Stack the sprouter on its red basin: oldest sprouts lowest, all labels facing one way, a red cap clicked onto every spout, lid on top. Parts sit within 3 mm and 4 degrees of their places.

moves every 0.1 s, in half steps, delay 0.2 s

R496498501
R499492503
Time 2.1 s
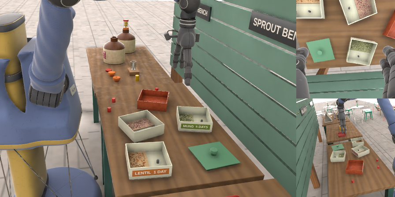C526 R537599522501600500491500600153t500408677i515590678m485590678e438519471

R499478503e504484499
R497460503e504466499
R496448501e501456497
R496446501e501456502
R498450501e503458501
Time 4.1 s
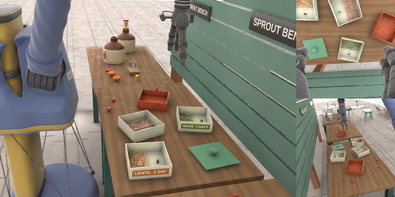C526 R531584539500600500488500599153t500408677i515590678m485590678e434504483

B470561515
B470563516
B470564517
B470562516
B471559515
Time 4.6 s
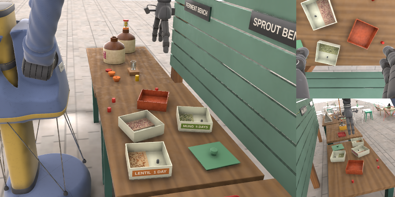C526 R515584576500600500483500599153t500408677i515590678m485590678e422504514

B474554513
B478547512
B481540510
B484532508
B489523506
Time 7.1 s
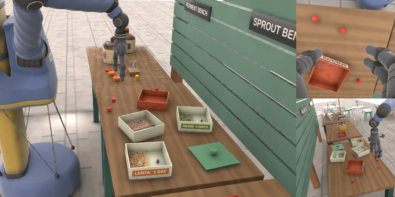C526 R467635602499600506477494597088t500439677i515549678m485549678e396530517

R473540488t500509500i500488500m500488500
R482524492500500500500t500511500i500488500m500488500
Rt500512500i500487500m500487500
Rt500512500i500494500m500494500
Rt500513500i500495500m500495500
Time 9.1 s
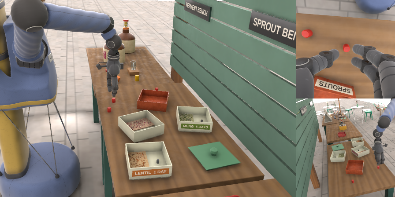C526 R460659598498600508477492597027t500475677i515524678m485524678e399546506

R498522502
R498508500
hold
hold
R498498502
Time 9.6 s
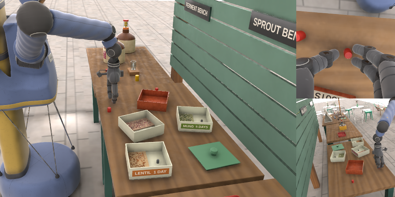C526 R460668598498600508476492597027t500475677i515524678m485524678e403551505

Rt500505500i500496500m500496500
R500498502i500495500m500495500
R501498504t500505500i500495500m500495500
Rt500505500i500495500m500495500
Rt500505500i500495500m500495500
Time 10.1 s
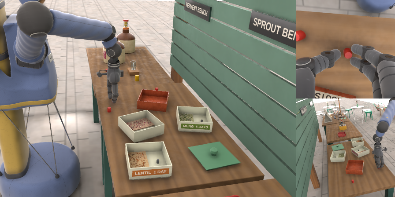C526 R461668598498600508476492597019t500479677i515520678m485520678e403551505

Rt500505500i500495500m500495500
Rt500505500i500495500m500495500
Rt500502499i500499499m500499499
R498496500t500506497i500496498m500496498
R499482496t500510495i500493497m500493497
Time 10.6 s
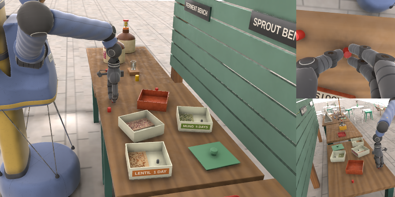C526 R461668598498600508476492597009t500484677i515515679m485515679e403550505

R503466487t500511495i500492497m500491497
R514452456500502500500i500492497
R527448422
R536456397498502500500t500510496e451540458
R541466384e450520470
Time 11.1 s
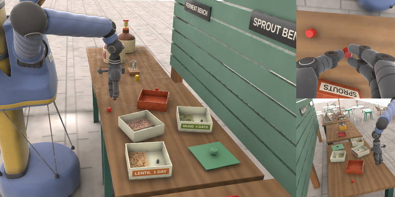C526 R463661592498600508477491597006t500486676i515514677m485514678e398551503

R544472379e442458505
R545468375496502501500e441432520
R543466373496504499500e456456514
R544470371e474484502
R544480371498502498500e484466518
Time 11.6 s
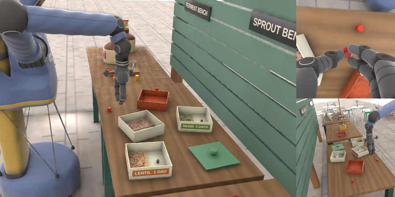C526 R474652561498600509479491597006t500486676i515514677m485514678e384549499

R543486373e495448532
R543488375496502499500e507434548
R544492371e522452540
R545496366496504499500e533480525
R545498365e542502513
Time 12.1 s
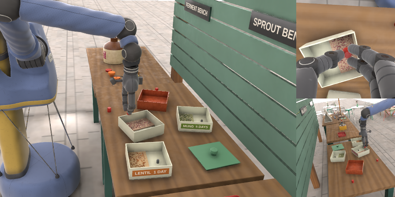C526 R486648528498600509481491598006t500486676i515514677m485514678e380538505

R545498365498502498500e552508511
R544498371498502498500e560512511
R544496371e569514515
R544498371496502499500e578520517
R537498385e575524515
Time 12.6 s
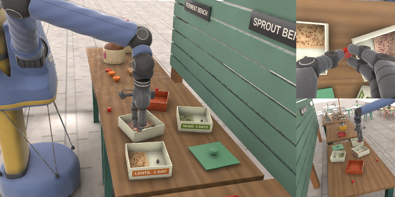C526 R498648494498600509483491598006t500486676i515514677m485514678e390536510

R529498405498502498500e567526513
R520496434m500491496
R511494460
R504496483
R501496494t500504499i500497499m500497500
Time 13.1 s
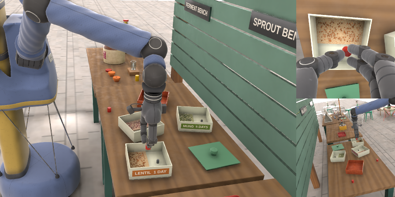C526 R506648469498600509484491598000t500491674i515510676m485510676e406540514

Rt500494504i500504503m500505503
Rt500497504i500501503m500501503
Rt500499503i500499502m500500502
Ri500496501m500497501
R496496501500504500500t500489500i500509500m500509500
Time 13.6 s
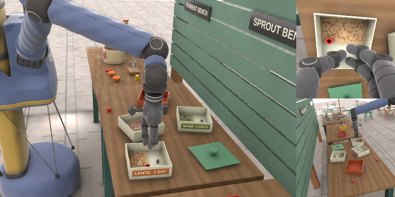C526 R507648468498600508484492598000t500490676i515510678m485510678e408540515

R496496499500514500500t500480500i500518500m500518500
R496498493500530500500
R495498489498550500500
R493500485498568500500
R493498485498578500500
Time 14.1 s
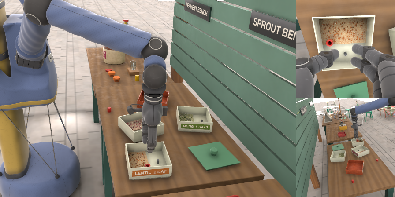C526 R507648466500600508499492600028t500473677i515524678m485524678e407541513

R492498483498584500500e488526476
R494498483496584501500e493518485
R493498485496584501500e496510493
R493500485498580500500e500516490
R493498485498572500500e505506497
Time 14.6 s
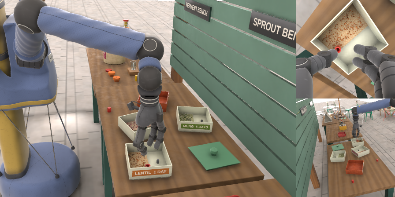C526 R506648462504600505565494576032t500472677i515526678m485527678e401547506

R495498487498560500500e510508498
R496498493500544500500e511512495
R497496497500528500500e511518493
R496496499500516500500
R496498501
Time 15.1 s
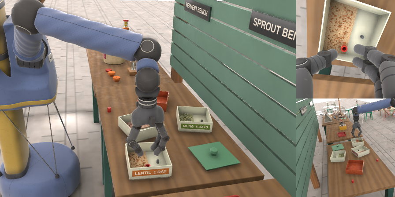C526 R505649458505600502595494532032t500472677i515526678m485527678e399548505

hold
hold
R497512503
R495532503
R493556504
R495564503
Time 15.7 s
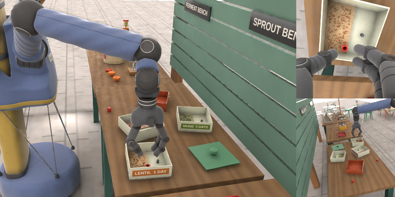C526 R505650458505600502596495527032t500472677i515526678m485527678e399549504

R497554503
R497532503
R497512503
hold
R498496502
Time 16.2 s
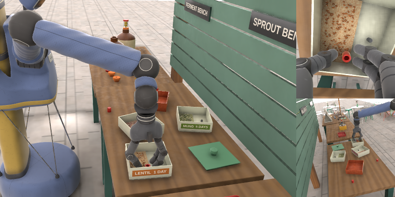C526 R504664458505600502596495527032t500472677i515526678m485527678e398557499

hold
hold
hold
R496494501
hold
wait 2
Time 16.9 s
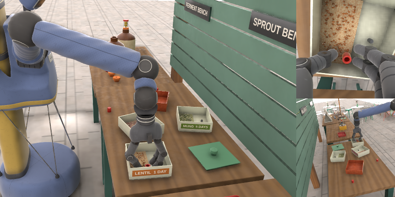C526 R504665458505600502596495527032t500472677i515526678m485527678e398557499

Rt500505501m500496501
hold
Rt500506501m500496501
Rt500508499m500495500
Rt500507499m500495500
Rt500505499m500494500
Rm500494500
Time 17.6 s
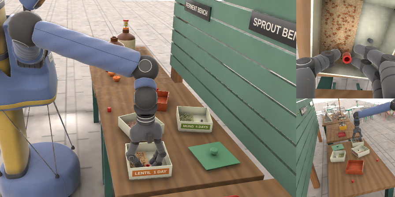C526 R504665458505600502596495527023t500479678i515526678m485522679e398557499

Rt500502500m500493499
Rt500503500m500492498
Rt500505499m500491497
Rt500506498m500491497
Rt500507497
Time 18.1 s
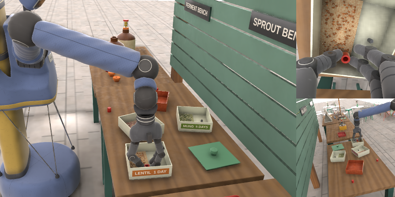C526 R504664458505600502596495527017t500482678i515526678m485517680e397557499

R498494500t500507496
R498480502
R498462502
R499430504502500500500
R502410510508498500500e529460536
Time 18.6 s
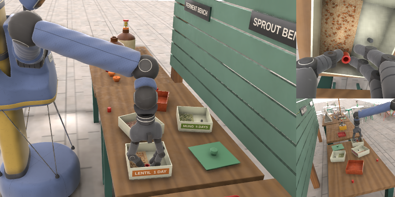C526 R504663458505600502596495527015t500484676i515526678m485517680e398557499

R523420536518494500500e555456551
R544450566529492502500e580478551
R558480583535490500500e589508539
R563496586537490500500
R561500588537490500500
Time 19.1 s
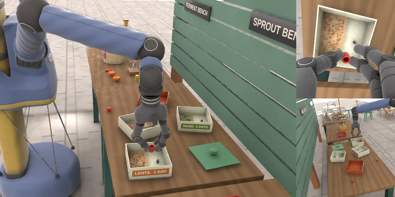C526 R509646466505599514595491530015t500484676i515526678m485517680e405547508

R560498591537490500500
R560498593537490500500
R562500592537490500500
R562502590537490500500
R561506588539490499500
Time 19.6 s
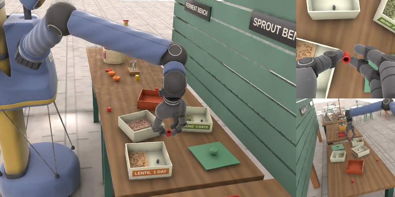C526 R526646489501590544592482535015t500484676i515526678m485517680e425552518

R555526580539490499500
R544548566537492502500e552598492
R524572540529494502500
R505582513518498500500e513592468
R496568501510500498500e501572467
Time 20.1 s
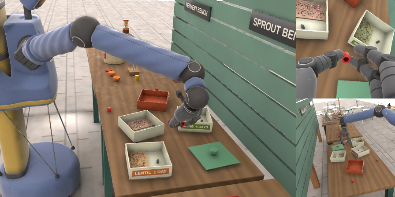C526 R542651511494572569589472536015t500484676i515526678m485517680e443566524

R494546499e496550474
R496524501
R497512503
R498506502
R498504500
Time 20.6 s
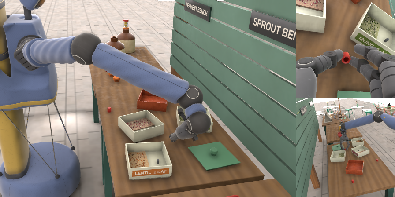C526 R543666513492565575588469536015t500484676i515526678m485517680e443578518

R498502498
R496500499
R496498499
R496498499
R498500498
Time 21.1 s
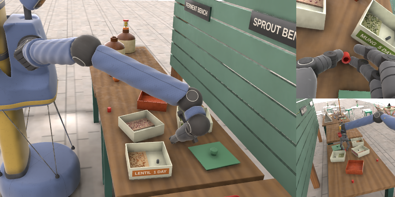C526 R543668512493566575588469535015t500484676i515526678m485517680e443579517

R498500498
R498498498
R498498498
R498498498
hold
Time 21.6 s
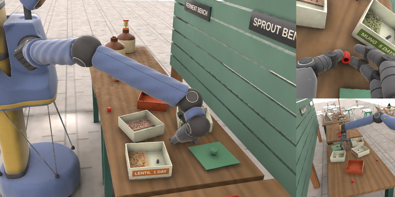C526 R543668511493566575588469535015t500484676i515526678m485517680e443580517

hold
hold
Rt500496498m500504499
hold
Rt500496498m500504499
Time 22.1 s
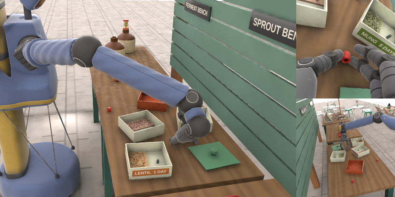C526 R543669511493565575588469535015t500484676i515526678m485517680e444581518

Rt500493500m500505500
Rt500490502m500505500
Rt500490503m500505500
R496496501t500487503m500505499
Rt500487503m500505500
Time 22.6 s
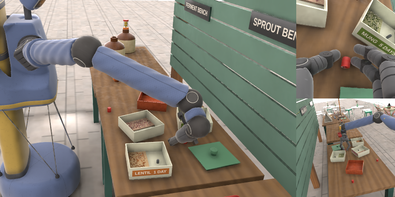C526 R543669511493566575588469535026t500476674i515526678m485524679e444580518

Rt500486503
Rt500487503
Rt500487503
hold
hold
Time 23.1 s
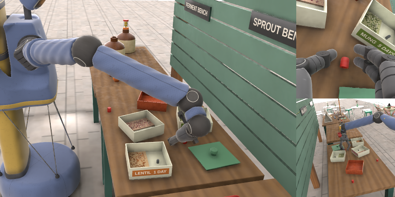C526 R543668511493566575588469535036t500470676i515526678m485529679e444580518

hold
Rt500489502
hold
R496500501
R495486497t500490502
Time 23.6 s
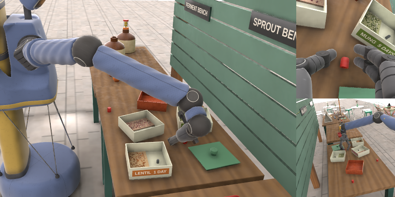C526 R543668511493566575588469535037t500469676i515526678m485530679e444580518

R497468495498500498500
R497444497483504496500t500497501e503460520
R498428500464506496500t500505499e499426533
R497430505452508495500t500507499e484416528
R497450507446508496500t500506499m500501499
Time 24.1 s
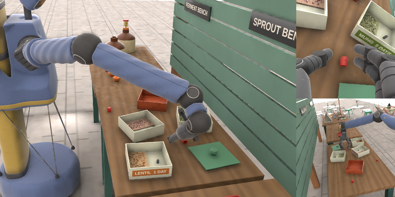C526 R543663509495569573589470535046t500460678i515526678m485530679e443576519

R495464505443510495500
R497466507441510495500
R496462509439510495500
R498462511443510495500
R498472511458506495500
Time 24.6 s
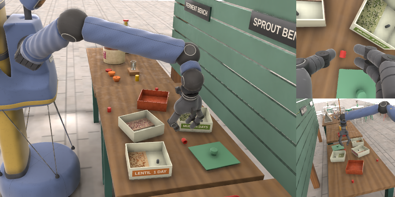C526 R543652509503594534591483538039t500467677i515526678m485530678e431555520

R497484505475504498500
hold
R498496500
hold
hold
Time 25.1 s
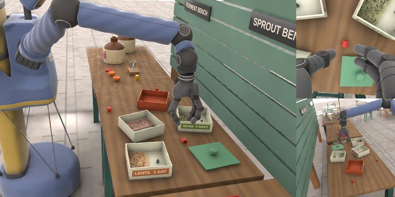C526 R543646509507600503593492537039t500468677i515526678m485530678e426545523

hold
hold
R497496503
hold
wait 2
R497510505498488500500t500501499
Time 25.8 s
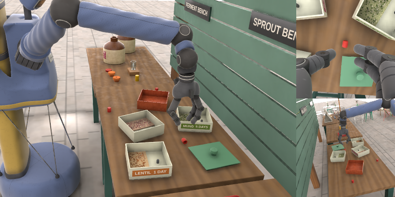C526 R543646509507600503593492537039t500468677i515526678m485530678e426545523

R497528507498474502500t500504499i500498499m500498500
R498552509498462502500t500504500i500500499m500497500
R496568509498458502500t500502500i500498500m500498500
R495572507498472500500t500506499i500496499m500495499
R495564505t500501500i500499500m500499500
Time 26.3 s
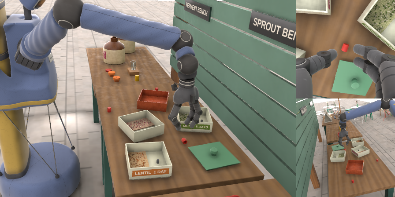C526 R543654511505600503584494554034t500471676i515525678m485529678e428546524

R497546503i500502500m500499500
R497526503
R497510503
hold
hold
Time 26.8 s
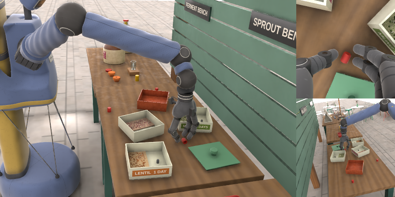C526 R543668511504600503579495561031t500473676i515525678m485527678e430552521

hold
hold
R498498500
hold
R498496500
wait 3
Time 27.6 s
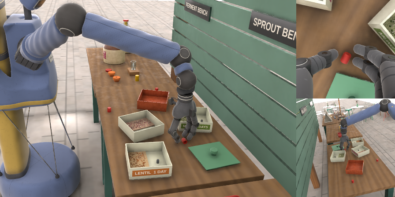C526 R543668511504600503579495561031t500473676i515526678m485527678e430552521

Rt500504501m500496501
hold
Rt500505501m500496501
Rt500507500m500496501
Rt500507499m500496500
Rm500495500
Rm500494500
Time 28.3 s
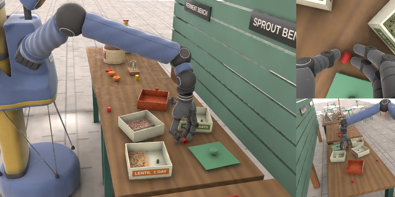C526 R543668511504600503579495561023t500479677i515526678m485522679e430552521

Rm500494499
Rt500501500m500495499
Rt500502500m500493498
Rt500503500m500493498
Rt500504500m500492498
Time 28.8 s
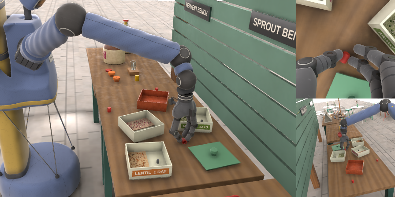C526 R543668511504600503579495561016t500483677i515526678m485516679e430552521

R498494500t500505499
R498484500502500502500t500506499m500492497
R498472500507502503500t500506498
R497472497529514510500
R498478492553524515500t500496499m500504501
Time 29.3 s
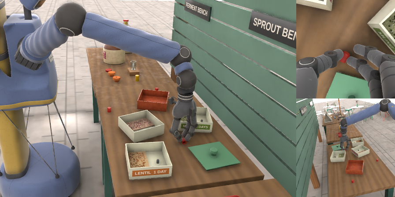C526 R543667511504600504579495561012t500485677i515526678m485512678e430552521

R501488487571530514500m500505501
R501492487576532511500t500495499m500506501
R497498488571530504500t500499500m500501500
R494504491564528500500t500501501m500498500
R492504494541518499500
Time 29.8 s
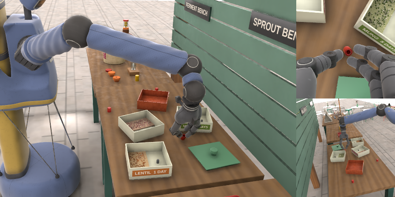C526 R543663510499588547590480539016t500483676i515526678m485515679e437565519

hold
hold
hold
hold
hold
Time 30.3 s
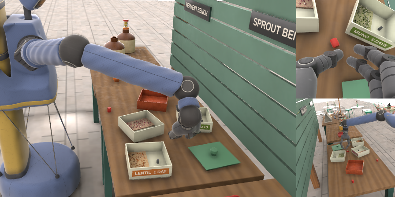C526 R543663510507571570594472520014t500484677i515526678m485513679e434578510

hold
hold
hold
hold
hold
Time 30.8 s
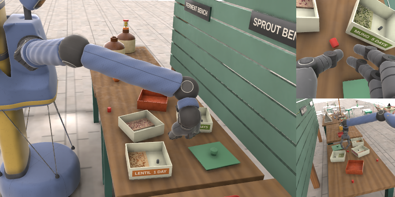C526 R543664509507571570594471520014t500484677i515526678m485513678e434578510

hold
hold
hold
hold
hold
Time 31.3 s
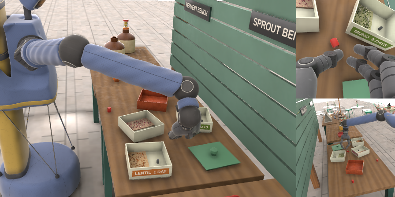C526 R543664509507571570594471520014t500484677i515526678m485513678e434578510

hold
hold
R495480503t500496500i500493501m500506500
R495460505t500491500i500498501m500511500
R492428510492500500500i500499500
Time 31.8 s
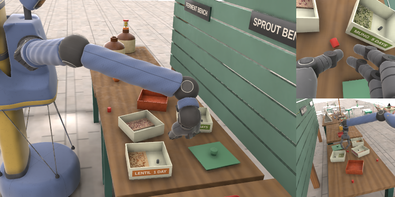C526 R543664509507571570594471520014t500484677i515526678m485513678e434578510

R487408515484502502500
R473420527480502501500
R459452534478502501500e451476476
R451474536478502501500
R449478536478502503500
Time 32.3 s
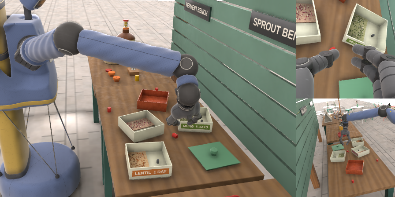C526 R541648512508577563594473521027t500475677i515524678m485524679e428566511

R446482541478502503500
R443488546476502501500
R439494549476502501500
R435496550476502501500
R428498553472504502500
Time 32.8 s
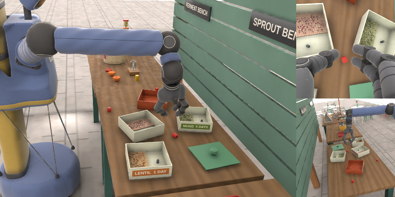C526 R527644521508588546595479523027t500475677i515524678m485524679e408567499

R422496561468504503500
R415494567466504504500
R409494570464504502500e462436515
R404496573466502502500e458402532
R395496578476502501500e446384543
